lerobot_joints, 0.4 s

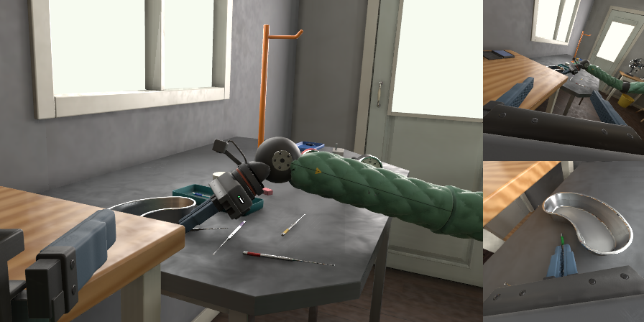R joints 36 40 -30 92 -118 51 -13, 951 -310 15, 67 47 -57, 57 -82 0, 4. L joints 31 -3 20 107 75 -99 137, 797 208 207, 35 -93 -8, -93 -35 5, 110. Torso joints 603. Camera 582 380 305, 35 -91 -21, -93 -37 4
{"right_j1.pos": 36.4, "right_j2.pos": 40.5, "right_j3.pos": -29.8, "right_j4.pos": 91.6, "right_j5.pos": -118.2, "right_j6.pos": 51.3, "right_j7.pos": -12.9, "right_grip.pos": 4, "left_j1.pos": 30.8, "left_j2.pos": -2.8, "left_j3.pos": 20.5, "left_j4.pos": 107.4, "left_j5.pos": 75.2, "left_j6.pos": -99.2, "left_j7.pos": 136.8, "left_grip.pos": 100, "t1.pos": 603.0}

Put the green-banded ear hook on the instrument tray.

{"right_j1.pos": 38.4, "right_j2.pos": 41.7, "right_j3.pos": -28.7, "right_j4.pos": 94.0, "right_j5.pos": -121.6, "right_j6.pos": 54.3, "right_j7.pos": -6.0, "right_grip.pos": 0, "left_j1.pos": 30.8, "left_j2.pos": -2.8, "left_j3.pos": 20.5, "left_j4.pos": 107.4, "left_j5.pos": 75.2, "left_j6.pos": -99.3, "left_j7.pos": 136.8, "left_grip.pos": 100, "t1.pos": 602.9}
